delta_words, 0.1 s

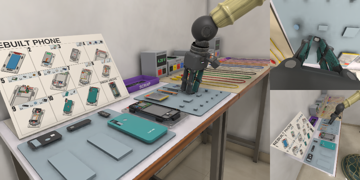R 208 230 736, -14 96 24, -86 0 -52, 25. Camera 1140, -2 29 96, 100 7 0

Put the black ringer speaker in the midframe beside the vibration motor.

R left 1 close 9
